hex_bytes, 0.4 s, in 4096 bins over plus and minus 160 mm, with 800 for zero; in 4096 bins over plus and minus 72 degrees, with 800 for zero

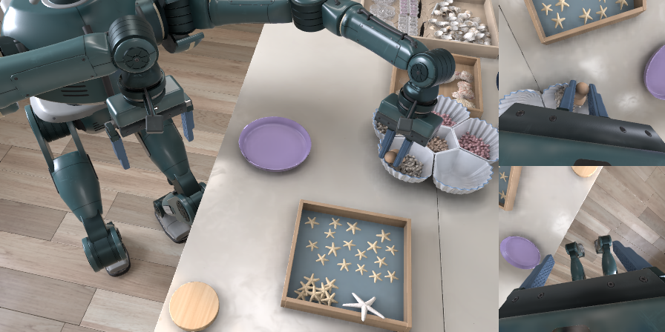R -158 577 525, 0 100 0, -84 0 -54, 110. L 294 701 613, -12 99 -12, -74 -1 67, 23. Camera 797, 0 77 64, 100 0 0

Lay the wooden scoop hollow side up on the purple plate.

7C99458088008008000009B39E36347FD73A7BBD15
